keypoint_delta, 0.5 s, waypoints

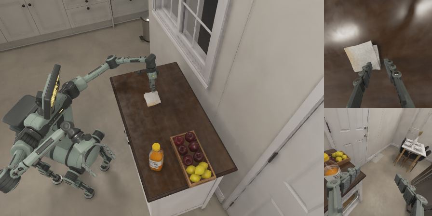R -244 1018 436, 68 47 -57, -64 0 -77, 100. L -51 1264 1134, 3 99 -10, -29 11 95, 38. Camera 2226, 1 80 60, 100 -1 0

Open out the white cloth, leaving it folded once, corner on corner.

R500500500 L498519505501500492497502507
